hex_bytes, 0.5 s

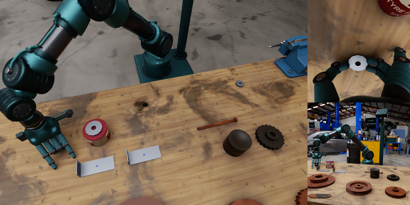R -374 636 273, 1 100 -1, 56 -1 -83, 40, tips 0 -33 130, 35 91 139, 12 26 131, -12 26 131, -35 91 139. Camera 1544, 0 81 58, 100 0 0

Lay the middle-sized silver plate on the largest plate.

80D803743800800800CCB8008008008007C381C8008008008008008008007B8820
